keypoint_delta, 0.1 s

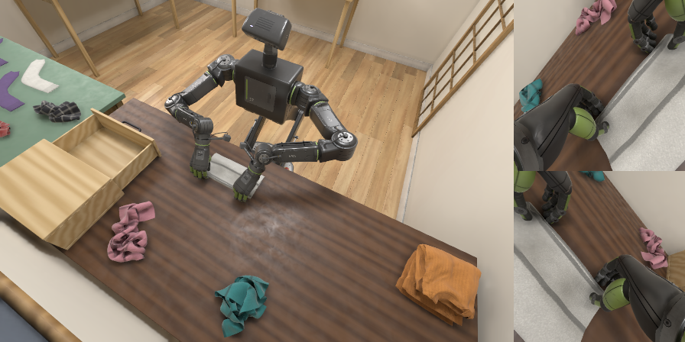R -183 869 573, 2 100 8, -18 8 -98, 22, tips 15 28 125, 21 65 126, 4 65 125, -12 67 121, -27 68 109. L -16 869 479, 6 100 6, 73 -9 67, 22, tips 15 -28 125, 21 -65 126, 4 -65 125, -13 -66 122, -28 -68 109. Base. Camera 886, 4 83 56, 100 -5 0

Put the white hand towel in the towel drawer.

R500502503499501494502500509t500504500i500494500m500495500r500496500l500495500 L502501502495501494508500507t500495500i500507500m500505500r500505500l500506500 B500500500
